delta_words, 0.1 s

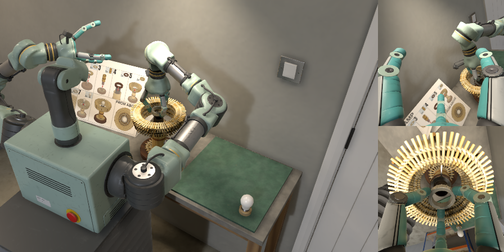R -93 811 1153, 0 100 0, 100 0 -4, 48, tips 0 -31 145, 29 17 146, -28 16 146. L -291 571 1180, 90 7 43, 43 0 -90, 142, tips 0 82 147, 71 -41 147, -71 -41 147. Base. Camera 1034, 2 61 79, 100 -3 0

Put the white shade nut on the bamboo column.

R down 10 near 1 ccw 13 close 14t500521491i470483485m529485485 L right 0 B500500500
